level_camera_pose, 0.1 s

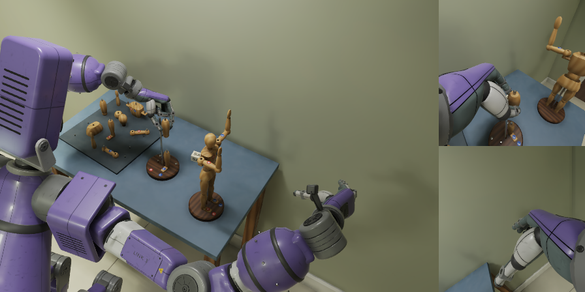R 289 735 589, -22 57 79, 96 0 27, 96, tips 15 -12 123, 21 106 124, 4 106 125, -13 107 122. L -123 873 941, 30 81 -50, -86 0 -52, 10, tips 15 -29 124, 15 -63 125, 7 -44 63, -10 -42 56. Base. Camera 1094, 4 71 70, 100 -6 0
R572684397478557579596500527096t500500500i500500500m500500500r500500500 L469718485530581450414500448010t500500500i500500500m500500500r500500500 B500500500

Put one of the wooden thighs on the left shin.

L469728485530581450414500448000t501487496i502513496r500500501
